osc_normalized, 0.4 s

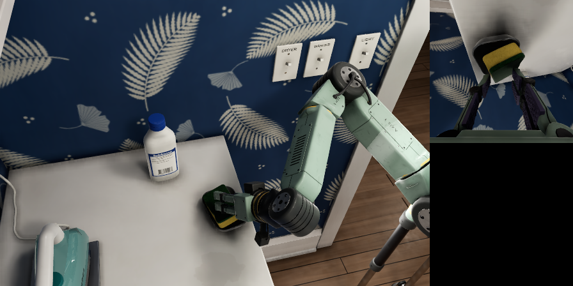R 683 -158 78, 30 -67 -68, 95 17 25, 43. Camera 835 350 848, -15 -66 -73, -98 22 0

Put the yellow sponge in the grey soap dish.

[-0.012, -0.002, -0.119, 0.002, 0.009, 0.003, 0.23]
